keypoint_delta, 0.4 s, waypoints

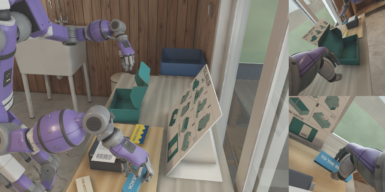R -20 574 565, 3 100 -1, 96 -3 -29, 40, tips 14 17 124, 23 72 125, 6 72 126, -10 43 56. L -95 489 1248, 0 100 0, -52 0 85, 29, tips 15 -25 124, 24 -69 125, 6 -69 125, -10 -40 66. Base. Camera 646, 0 47 88, 100 -1 0

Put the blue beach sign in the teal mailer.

R495456515513499495486500505t501522495i499491498m500488497r500500500 L500500500498500504502500496t500500500i500500500m500500500r500500499
